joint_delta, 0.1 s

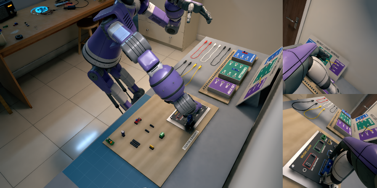R joints -40 129 10 68 10 51 65, 502 -405 55, 1 1 -100, 42 91 1, 31, tips 15 15 124, 15 80 126, 7 43 73, -10 41 65. L joints 73 15 -25 139 28 -102 100, 475 2 364, 34 -81 -48, -92 -38 0, 96, tips 15 12 123, 21 -106 124, 4 -106 125, -13 -107 122. Torso joints 433. Base. Camera 477 -1101 864, -21 69 -70, 96 26 -4

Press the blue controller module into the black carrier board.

R516500492507496502506499t500500500i500499499m500500500r500500501
